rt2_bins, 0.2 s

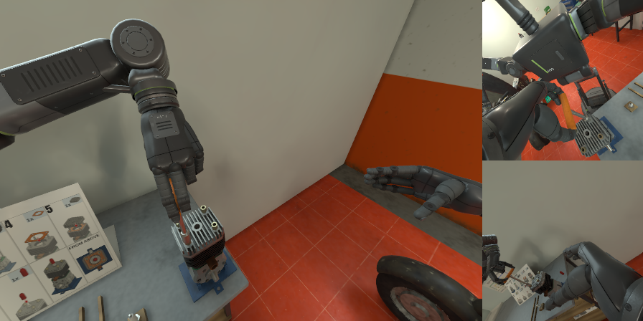R 280 -353 371, 1 98 -17, 100 -2 -6, 96, tips 15 -12 123, 21 106 124, 4 106 125, -13 107 122, -28 104 102. L 312 66 401, 0 0 -100, 95 31 0, 68, tips 15 -4 125, 24 -97 125, 6 -78 124, -10 -43 56, -22 -42 51. Base. Camera 77 -15 639, 79 -12 -61, -15 -99 0

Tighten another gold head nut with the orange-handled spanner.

0 128 128 128 128 128 128 0 128 128 128 128 128 128 128 128 128 128 128 128 128 128 128 128 128 126 128 128 128 113 128 128 128 128 128 128 128 128 128 128 128 128 128 128 128 128 128 128
